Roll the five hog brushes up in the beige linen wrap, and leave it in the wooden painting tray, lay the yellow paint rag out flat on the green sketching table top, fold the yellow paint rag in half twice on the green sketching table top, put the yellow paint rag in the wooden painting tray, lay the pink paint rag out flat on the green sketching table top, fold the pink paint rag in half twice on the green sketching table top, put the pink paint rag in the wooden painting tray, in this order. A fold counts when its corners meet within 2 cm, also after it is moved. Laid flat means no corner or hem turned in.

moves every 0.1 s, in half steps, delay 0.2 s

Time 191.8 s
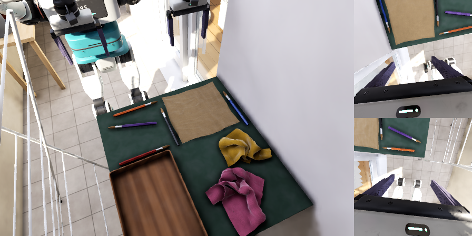C555 R412635419500600500406500467128e338580431 L508638447500600500406500467128e501580521

hold
B495500495
B484500481
L497498501 B469501464
B456502449
R496498502 B448503440
L500500500 B446503437
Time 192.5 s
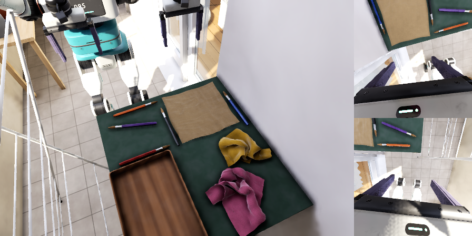C555 R401635425500600500403500474128e331580440 L499638445500600500403500474128e499580520

B450503441
R500500500 B458502451
B470501465
L503502499 B486500483
R502502497
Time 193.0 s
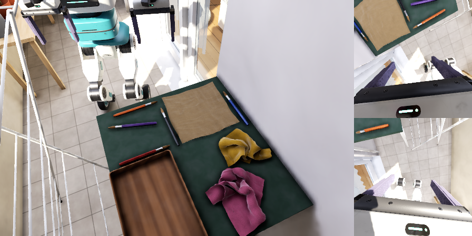C555 R373635449501600500400501495128e307580478 L473637448500600500400500495128e489580521

R505502496 L504504498
hold
hold
hold
hold
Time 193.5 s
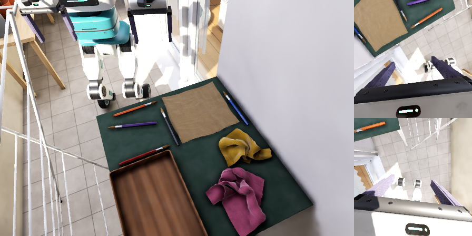C555 R372635450500600500400500497128e305580484 L472638448500600500400500497128e488580521

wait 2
R500496500 L500496500
R500484500e500484500 L500484500e500484500
R500468500e500466500 L500468500e500466500
R500456500e500458500 L500456500e500456500
R500450500e502456501 L500450500e498456499
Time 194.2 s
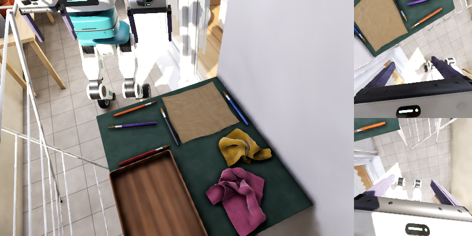C555 R371633450500600500400500497128e305579484 L472636448500600500400500497128e487579521

R500452500e502456501 L500450500e498456499
R500454500e502456501 L500454500e498456499
R500458500e500458500 L500458500e500458500
R500460500e500460500 L500460500e500458500
R500460500e500460500 L500460500e500460500
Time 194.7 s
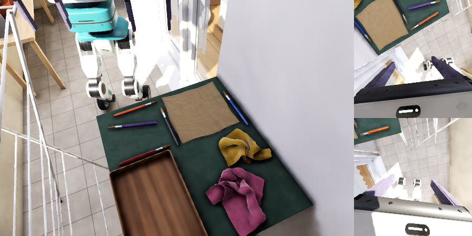C555 R371620450500600500400500497128e306567484 L471623448500600500400500497128e487567521

R500460500e500460500 L500460500e500460500
R500462500e500460500 L500462500e500460500
R500464500e500462500 L500464500e500460500
R500466500e498462499 L500466500e502462501
R500474500e497466498 L500474500e504466500
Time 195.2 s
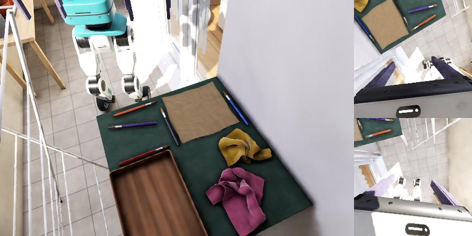C555 R371609450500600500400500497128e306555484 L471612448500600500400500497128e487555521

Re497480498 L500488500
hold
hold
hold
hold
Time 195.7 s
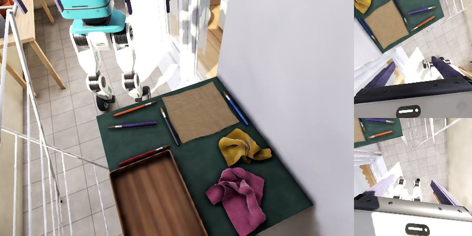C555 R371604450500600500400500497128e305549484 L471607448500600500400500497128e488549521

hold
L502500501500498500500
L511502502498496499500
L522504506497490501500
L533506510496484500500
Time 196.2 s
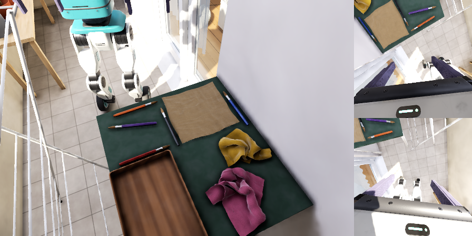C555 R371604450500600500400500497128e305549484 L472606448500600500400500496128e488549521

L545508515494478499500
L553514517493474500500
L558520520492470502500
L561528522492466502500
L560536524492462505500
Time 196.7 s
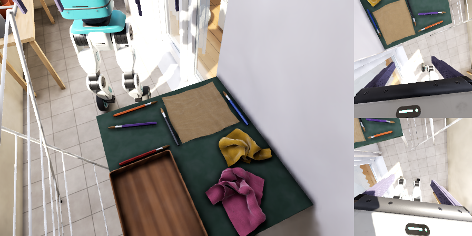C555 R371604450500600500400500497128e305549484 L482609451500600495402499479128e493552528

L554544523490460508500
L546554520488458509500
L533562515488458509500
L519568504487460513500
L500572493485460517500
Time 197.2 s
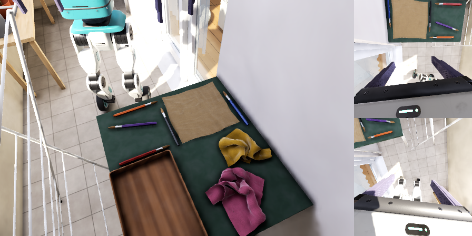C555 R371604450500600500400500497128e305549484 L496618457498599486414491450128e504566541

L478572478483462520500
L458570466481466521500
L443572459483474518500e501604494
L434582463489488510500e492608482
L427596471497506498500e484604465
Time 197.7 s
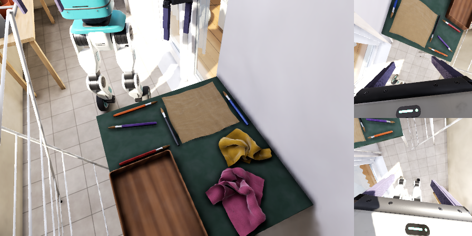C555 R372604450500600500400500497128e305549484 L494639454490594468444468423128e510593548

L422606482502522485500e474600457
L415596482502532478500e467586446
L406576479501538475500e461576440
L397554474496540475500
L391534468491538476500
